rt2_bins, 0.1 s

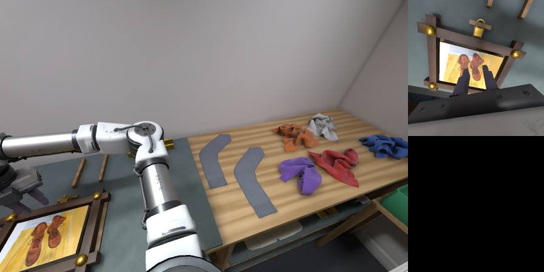R 606 388 985, 0 -1 -100, 46 -89 1, 30. Base. Camera 252 -25 1431, 74 -23 -64, -30 -96 0

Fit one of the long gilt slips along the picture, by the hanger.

0 141 115 128 128 128 141 185 128 128 128
